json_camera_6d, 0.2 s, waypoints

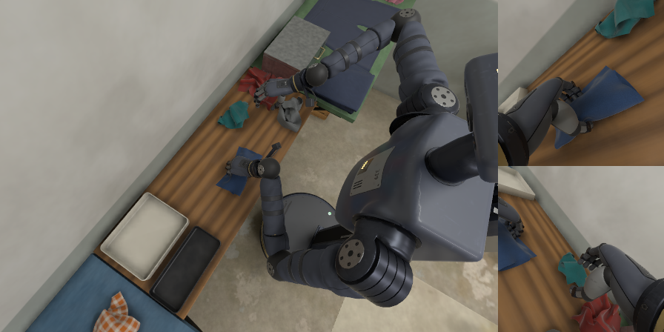R 67 -239 885, -32 35 88, -95 -14 -29, 50, tips 15 14 124, 22 79 125, 4 79 125, -13 80 122, -28 81 109. L -30 20 921, -7 38 92, 86 49 -14, 55, tips 16 -12 124, 21 -82 125, 4 -81 125, -13 -79 121, -28 -78 109. Base. Camera 876, 7 -38 -92
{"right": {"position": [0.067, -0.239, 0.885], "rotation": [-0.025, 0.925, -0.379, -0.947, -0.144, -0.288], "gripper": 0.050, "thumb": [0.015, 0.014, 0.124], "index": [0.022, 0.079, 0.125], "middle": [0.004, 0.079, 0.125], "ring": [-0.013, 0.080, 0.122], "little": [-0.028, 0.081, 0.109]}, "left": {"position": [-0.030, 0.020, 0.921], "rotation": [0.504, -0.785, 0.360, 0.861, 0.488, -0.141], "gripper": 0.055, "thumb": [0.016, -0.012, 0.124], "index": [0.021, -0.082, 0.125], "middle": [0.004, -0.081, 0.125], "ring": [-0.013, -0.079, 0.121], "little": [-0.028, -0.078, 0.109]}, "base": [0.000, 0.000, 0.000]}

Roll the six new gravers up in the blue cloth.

{"right": {"position": [0.066, -0.239, 0.885], "rotation": [-0.025, 0.925, -0.379, -0.947, -0.144, -0.288], "gripper": 0.050, "thumb": [0.015, 0.014, 0.124], "index": [0.021, 0.079, 0.125], "middle": [0.004, 0.079, 0.125], "ring": [-0.013, 0.080, 0.122], "little": [-0.028, 0.082, 0.109]}, "left": {"position": [-0.031, 0.019, 0.919], "rotation": [0.504, -0.785, 0.360, 0.861, 0.489, -0.140], "gripper": 0.040, "thumb": [0.016, -0.027, 0.122], "index": [0.021, -0.073, 0.124], "middle": [0.004, -0.077, 0.124], "ring": [-0.013, -0.077, 0.122], "little": [-0.028, -0.077, 0.109]}, "base": [0.000, 0.000, 0.000]}
